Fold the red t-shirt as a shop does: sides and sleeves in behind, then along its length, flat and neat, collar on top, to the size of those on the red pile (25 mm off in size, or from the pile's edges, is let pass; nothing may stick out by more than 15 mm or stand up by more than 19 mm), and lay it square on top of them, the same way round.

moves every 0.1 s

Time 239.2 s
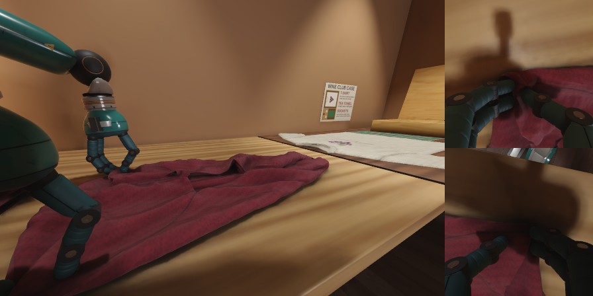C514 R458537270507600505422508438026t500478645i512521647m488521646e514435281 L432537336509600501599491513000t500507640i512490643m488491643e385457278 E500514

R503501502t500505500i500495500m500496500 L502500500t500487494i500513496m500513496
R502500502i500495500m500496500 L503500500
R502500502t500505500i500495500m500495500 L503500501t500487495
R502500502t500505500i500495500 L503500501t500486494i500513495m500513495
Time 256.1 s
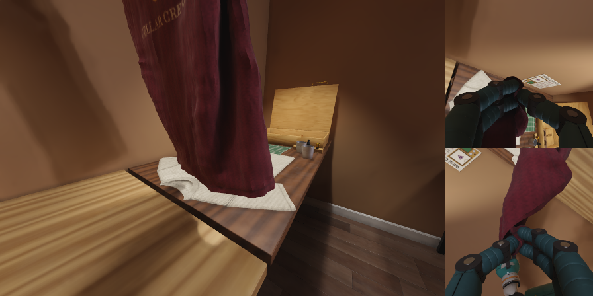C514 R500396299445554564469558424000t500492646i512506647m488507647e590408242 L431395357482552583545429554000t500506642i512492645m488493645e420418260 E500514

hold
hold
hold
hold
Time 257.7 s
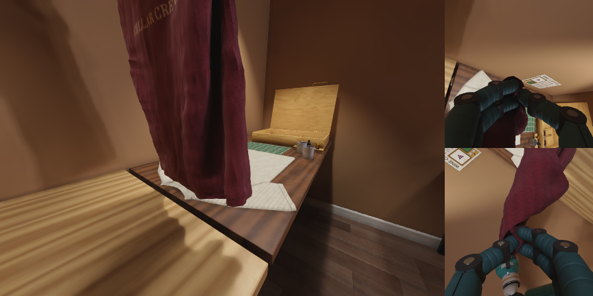C514 R500396299445554564469558424000t500492646i512506647m488507647e591408242 L431395357483552583545429554000t500506642i512492645m488493645e420418260 E500514

hold
hold
hold
hold
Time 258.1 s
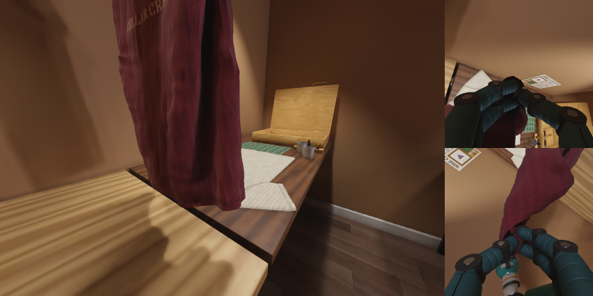C514 R500396299445554564469558424000t500492646i512506647m488507647e591408242 L431395357483552583545429554000t500506642i512492645m488493645e420418260 E500514

hold
R501507501 L500508501
R501516503499500499500 L500516502
R501523504 L499525503499500500500
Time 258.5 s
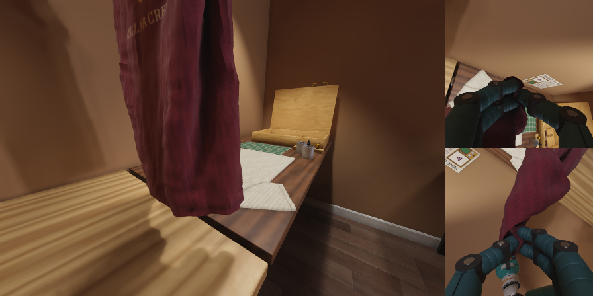C514 R501401300446555563470557424000t500492646i512506647m488507647e592409243 L431400357482552583545429554000t500506642i512492645m488493645e417420261 E500514

R501528503 L498529502499501499500
R500533501500500499500 L497533501499502498500
R497534497500501499500 L496535498498502498500
R490531489499501499500 L489532490497502499500
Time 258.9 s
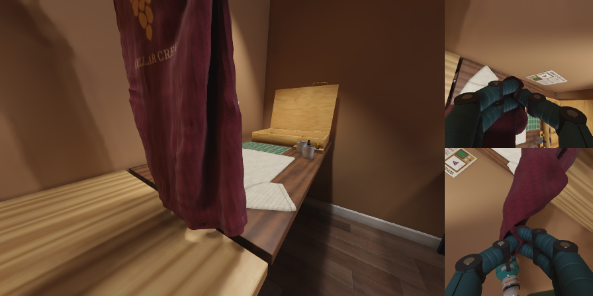C514 R500415299447556564469557424000t500492646i512506647m488507647e597412244 L430415357485555582545430555000t500506642i512492645m488493645e406427261 E500514

R484527482 L483527482497503499500
R480524477498500500500 L479523477496503499500
R479523475e491492496 L478523476496503499500
R480524476498501499500 L480524477496503499500
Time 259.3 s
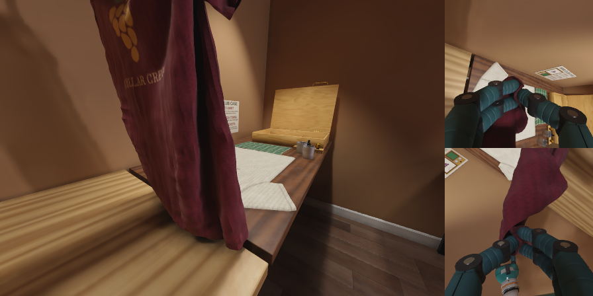C514 R492426290447557563469556423000t500492646i512506647m488507647e595411243 L422426347490559580547432556000t500506642i512492645m488493645e391433254 E500514

R481525478498501498500 L481525478496503499500
R482526479498501498500 L481525479497503498500
R482526479498500499500 L481527479497502498500
R482527478498500499500 L482527479497502499500
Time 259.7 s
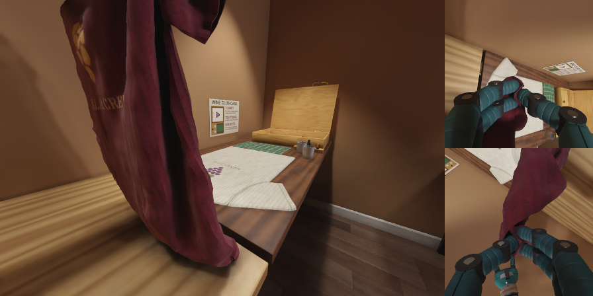C514 R484437280449560562470554422000t500492646i512506647m488507647e589407243 L414437338494562578547433557000t500506642i512492645m488493645e379439244 E500514

R482526478498501498500 L482526479497503499500
R481526478498501498500 L482526479497503499500
R481527478498500499500e477490498 L481527479497502498500
R482527479498500499500e476492500 L481527480497502498500
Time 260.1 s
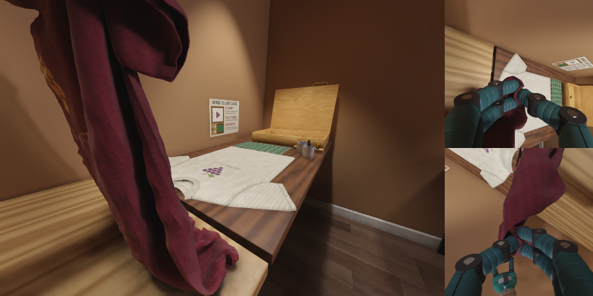C514 R476450271451563561470553421000t500492646i512506647m488507647e580404243 L406449328498566575548434558000t500506642i512492645m488493645e371445231 E500514

R482526478498500498500e473498509 L482526479497503499500
R482528479498501498500e471500512 L482528479496503499500
R482527479498501499500e469497504 L482527480497503499500
R482526478499500499500e468497502 L482526479497503498500
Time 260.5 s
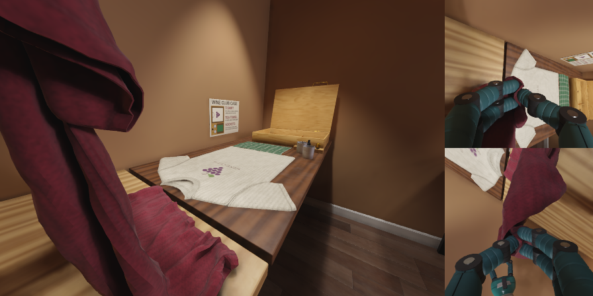C514 R468461262454566559470552420000t500492646i512506647m488507647e567402245 L398461319502569573549436559000t500506642i512492645m488493645e366447216 E500514

R483527479498500499500e467505511 L482528479496503498500
R484524481498500499500e468505508 L483524481497502499500
R485522483 L486523484497502499500
R488518486499500499500 L489518487497502499500
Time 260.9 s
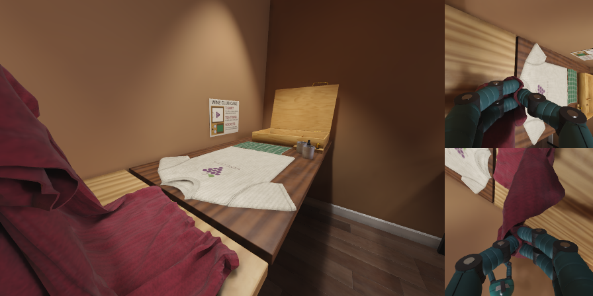C514 R461472253455568558471550419000t500492646i512506647m488507647e553403248 L392472311506572569550438560000t500506642i512492645m488493645e364447203 E500514

R491514489 L490513489
R495508494 L495508494499501500500
R499502498
hold
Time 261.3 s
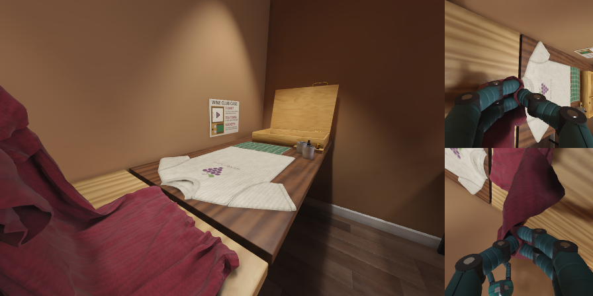C514 R460475251455568558471550418000t500492646i512506647m488507647e547403247 L390475309507573568551438560000t500506642i512492645m488493645e365447199 E500514

L500499500
hold
hold
hold
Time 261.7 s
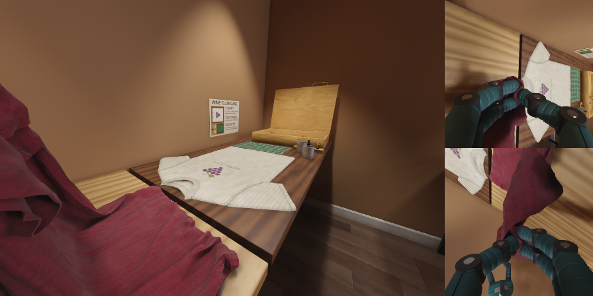C514 R460475251455568558471550418000t500492646i512506647m488507647e547403247 L390475309507573568551438560000t500506642i512492645m488493645e365447199 E500514

L500500501500500499500
hold
hold
hold
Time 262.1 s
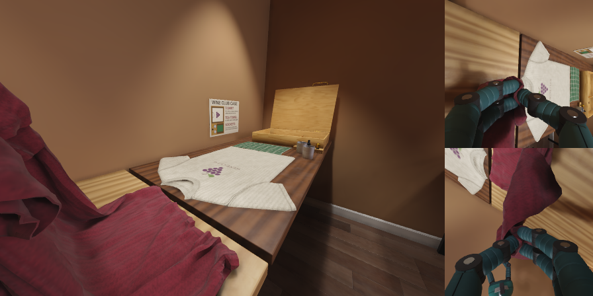C514 R460475251455568558471550418000t500492646i512506647m488507647e547403247 L390475309508573568550438560000t500506642i512492645m488493645e365447199 E500514

hold
hold
hold
hold
hold
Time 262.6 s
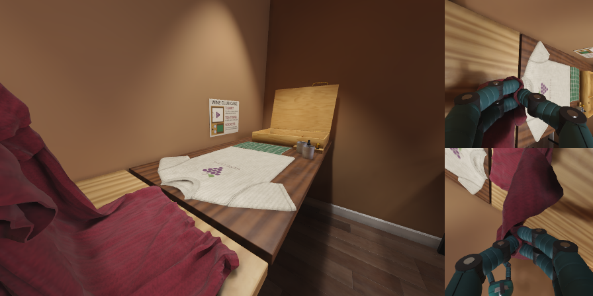C514 R460475251455568558471550418000t500492646i512506647m488507647e547403247 L390475309508573568550438560000t500506642i512492645m488493645e365447199 E500514

hold
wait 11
R501500500 L501500501 B499501500
R502500501
R502500502 L501500502 B498502500
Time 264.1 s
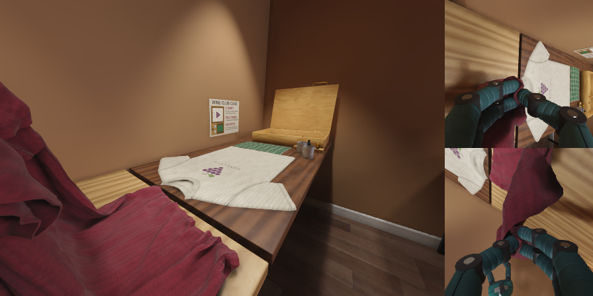C514 R460475252455568558471550418000t500492646i512506647m488507647e548404248 L390475309508573568550438561000t500506642i512492645m488493645e365447200 E500514

R502500503 L503500503 B497502501
R503500503 L504500504 B496503501
R504499503 L504499504 B496503501
R504499505500501500500 L504500505 B496504500
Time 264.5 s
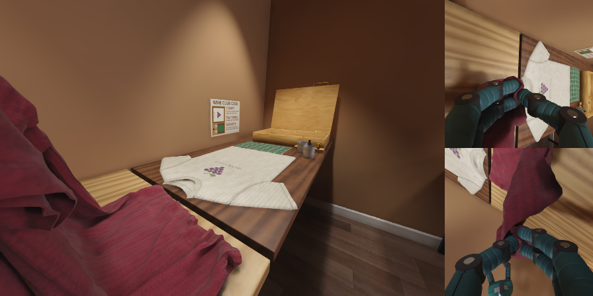C514 R461475253455568558471550418000t500492646i512506647m488507647e550404249 L392475311508573568550438560000t500506642i512492645m488493645e364447202 E500514

R505500506 L505500506 B495504501
R506501506 L505500507 B494505501
R506500506 L506500506 B493506501
R506499507 L506500506500501500500 B493506501
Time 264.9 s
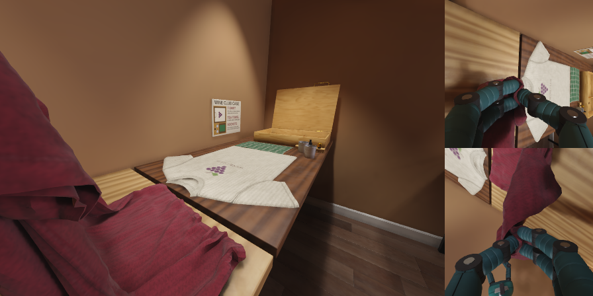C514 R464475256455568558470550418000t500492646i512506647m488507647e552405250 L394475314508573568550438561000t500506642i512492645m488493645e364448205 E500514

R507500507 L507500508 B493506501
R508500508 L508500510 B492507501
R509500509 L509500510 B491507501
R508500509 L509499509 B491507502
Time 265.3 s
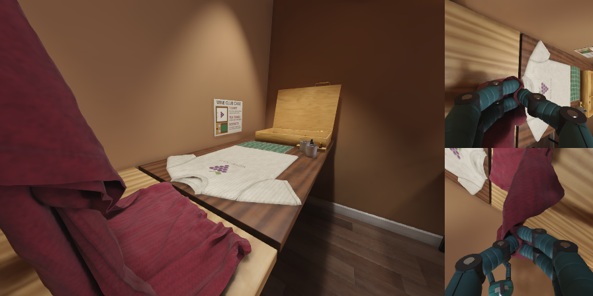C514 R467475259455568558471550418000t500492646i512506647m488507647e557406252 L397475318508573568551438560000t500506642i512492645m488493645e364448211 E500514

R509499509500501500500 L510499509 B490508502
R510500510 L510500511 B490509501
R509500510e512501500 L509500511 B490509501
R509500511 L510500512 B489509502
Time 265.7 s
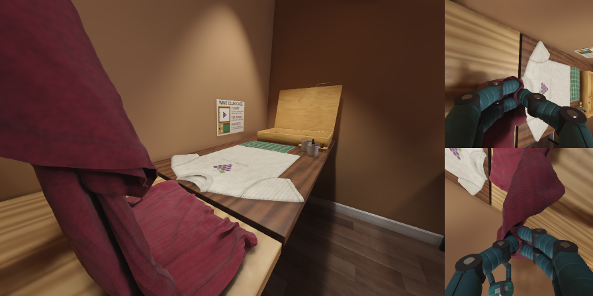C514 R471475264456568558470550419000t500492646i512506647m488507647e562407253 L402475322508573568551438560000t500506642i512492645m488493645e365449217 E500514

R511500511 L511500512 B489509502
R512500511 L512500512500501500500 B488510502
R511500512500501500500 L512500513 B488510502
R511500512 L511501513e504498517 B488510502
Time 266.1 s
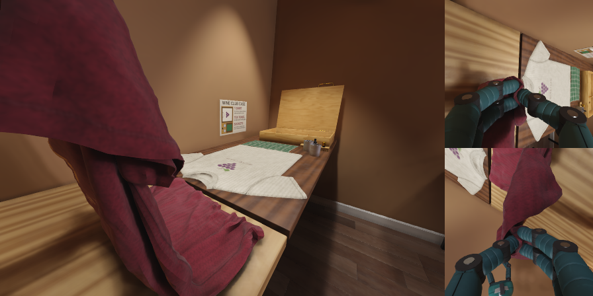C514 R475475269456568558469550419000t500492646i512506647m488507647e569409255 L407475328509573568551438560000t500506642i512492645m488493645e366449225 E500514

R512500512 L511500513 B488510502
R512500513 L513499513 B487511502
R512500513 L514500513 B487511502
R512500512501501500500 L513499513 B487511502
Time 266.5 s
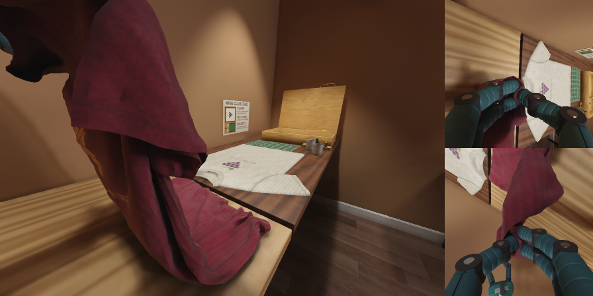C514 R480475274456568558469549419000t500492646i512506647m488507647e576412256 L412475334509573568551439560000t500506642i512492645m488493645e369449232 E500514

R512500513 L512500514501501500500 B487511502
R513500513 L513500514 B487511502
R513500513 L513500514 B487511502
R513500513500501500500 L513500514 B487511502
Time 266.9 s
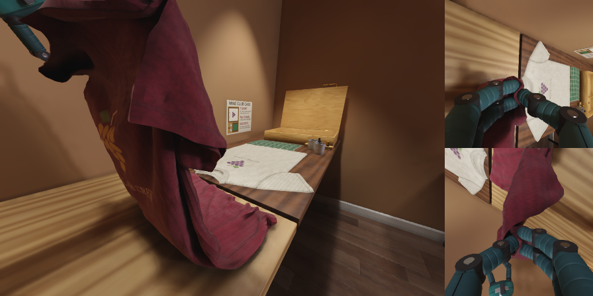C514 R486475280457568559469550419000t500492646i512506647m488507647e583415256 L418475340509573568552438559000t500506642i512492645m488493645e372450240 E500514

R513500513e515504497 L513501513 B487511502
R512499513 L513500513500501500500e510499516 B486511502
R512500512 L513499513 B486511502
R512498511 L513497513 B487511502
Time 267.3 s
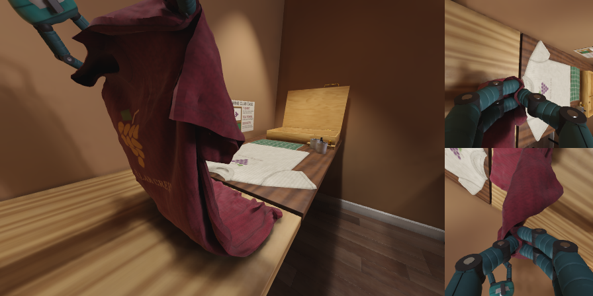C514 R491475286457568559468550420000t500492646i512506647m488507647e589417255 L423474346510573568552438558000t500506642i512492645m488493645e376450246 E500514

R513501513 L513503514 B488511502
R513501514500501499500 L513501514 B488510502
R512500513 L512500513 B488510502
R512499511 L512499512 B488510502
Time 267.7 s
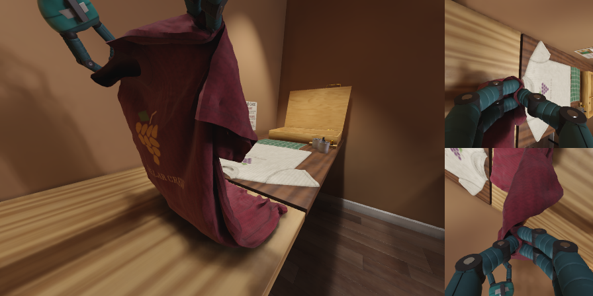C514 R497475291458568560468550420000t500492646i512506647m488507647e595420254 L429475352510573568553438559000t500506642i512492645m488493645e381450253 E500514

R512499510 L512499512500501500500 B488510501
R511500511 L512500512 B488510501
R511501511500501500500 L512501512 B488510502
R511500510 L511500511 B489509502
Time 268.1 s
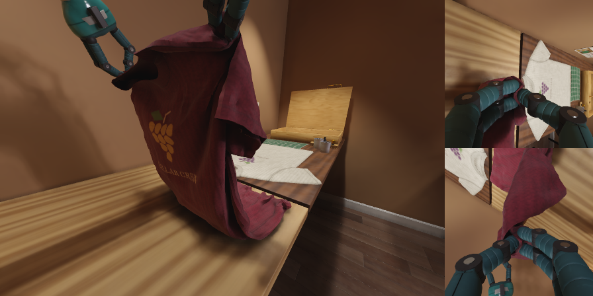C514 R501475296458568560468550420000t500492646i512506647m488507647e600423254 L434475357511573567553439558000t500506642i512492645m488493645e386451259 E500514

R510499510 L510500510 B490509502
R510500510 L510500510 B490508502
R510501509 L509500510 B490508501
R509500508 L510500509 B491508501
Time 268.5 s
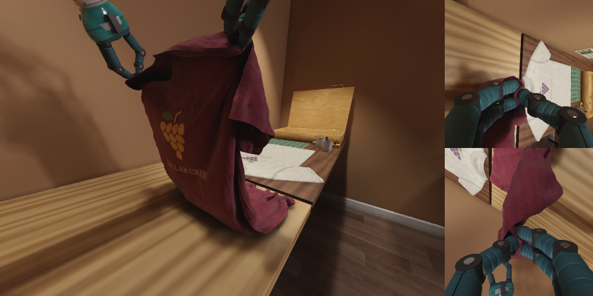C514 R506475301458568560467550420000t500492646i512506647m488507647e603426253 L438475362511573567553439558000t500506642i512492645m488493645e391451263 E500514

R508499508 L509499508 B492507501
R508500508500501500500 L508500509500501500500 B492506501
R508501508 L508501509 B492506501
R507500506 L507500507 B493506501
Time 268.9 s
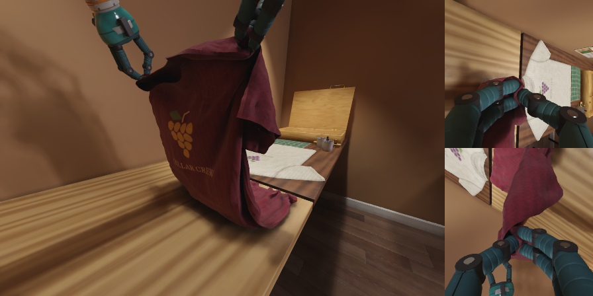C514 R509475304459568560467550420000t500492646i512506647m488507647e606428252 L442475365511573567554439558000t500506642i512492645m488493645e395451267 E500514

R506499505 L506500506 B494506501
R505499505e504498495 L505500506 B494505501
R505500506e502499497 L505501506 B494504501
R505500504 L505500504 B495504501
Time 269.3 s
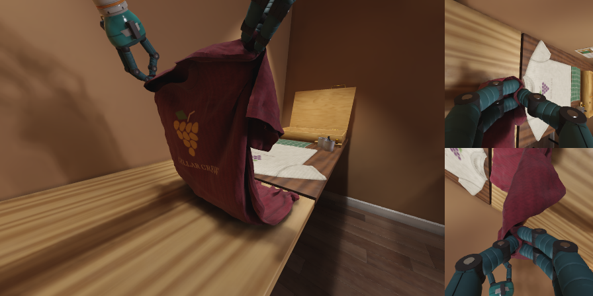C514 R511475307459568560467550420000t500492646i512506647m488507647e607427251 L445475368511573567554439558000t500506642i512492645m488493645e398451269 E500514

R505500503 L505499503 B496504501
R503499503 L503498504 B497503501
R502500503 L502500503 B498502500
R503500502 L502501502 B498501500
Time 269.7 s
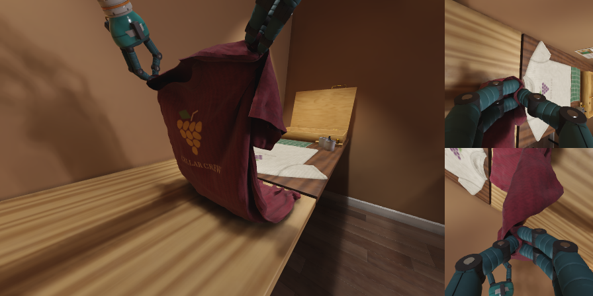C514 R513475308459568560467550420000t500492646i512506647m488507647e608428250 L446475369511573567554439558000t500506642i512492645m488493645e400451270 E500514

L502500502
R501500500
hold
hold
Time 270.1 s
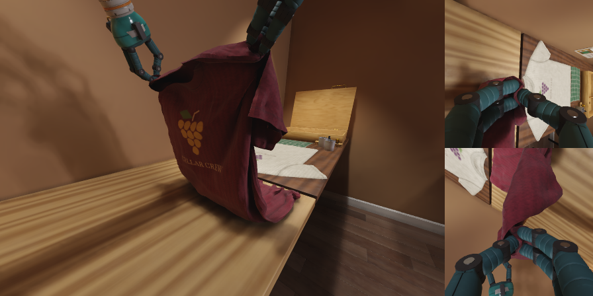C514 R513475308459568560467550420000t500492646i512506647m488507647e609428250 L447474370511573567554439558000t500506642i512492645m488493645e400451271 E500514

hold
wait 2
R500500500 L500500500
hold
hold
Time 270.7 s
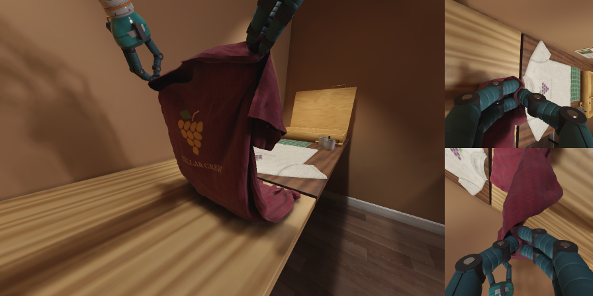C514 R513475308459568560467550420000t500492646i512506647m488507647e609428250 L447475370511573567554439558000t500506642i512492645m488493645e400451271 E500514

R497504497500501500500 L497505497
R492511492499502499500 L492511493499501499500
R487518487498502498500 L487517488498502499500
R483522485498502498500 L484522485498502499500
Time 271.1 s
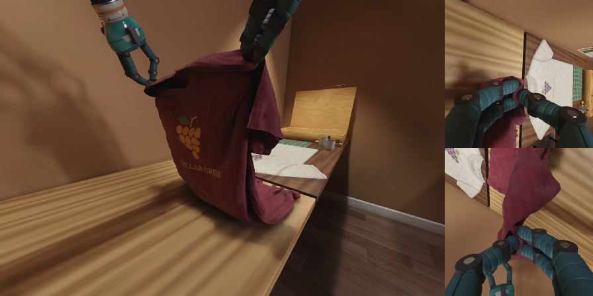C514 R510479305461570560466549420000t500492646i512506647m488507647e605428253 L443479367512574566554439558000t500506642i512492645m488493645e396453268 E500514

R481526482498502498500 L482526483498502499500
R480529480498503497500e472496519 L480529481497502499500
R478530479497503497500e466497521 L478530480497503499500
R477530478497503497500e462498521 L478530480497503499500
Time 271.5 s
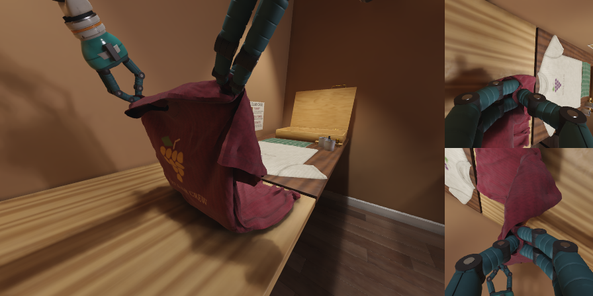C514 R502492297466573559464548420000t500492646i512506647m488507647e593427261 L435491359516576563555440558000t500506642i512492645m488493645e385458260 E500514

R478531478497503497500 L478532479496502500500
R478529478497503497500 L479529479497502499500
R478530478496503496500 L479531479497502499500
R477530479496503496500e453507516 L478530480496502499500
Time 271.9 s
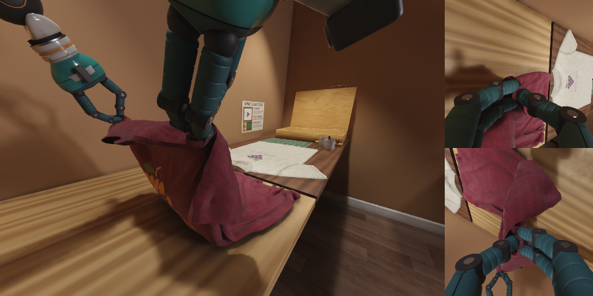C514 R492505287473578557463546419000t500492646i512506647m488507647e575429271 L426505349518579559556442559000t500506642i512492645m488493645e376462251 E500514

R478530478497503496500e452508513 L478530480496502499500
R478530478497503496500e452511511 L478530479496502499500
R478530478496503497500e453514508 L479530478496502499500
R479530478496503496500e454515505 L479529479496502499500
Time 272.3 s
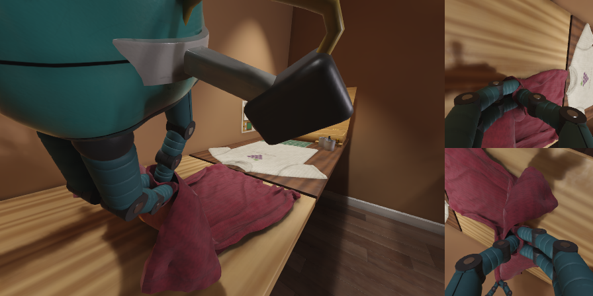C514 R483518278480582554462544419000t500492646i512506647m488507647e553434275 L416518340521582554557445561000t500506642i512492645m488493645e370464243 E500514

R479530478496503496500e454518502 L478530479496503499500
R478530477496504496500e455520499 L478531479496503499500
R478530477496504496500e456522497 L479531478496502499500
R478530478496503496500e459522494 L479530478496502499500
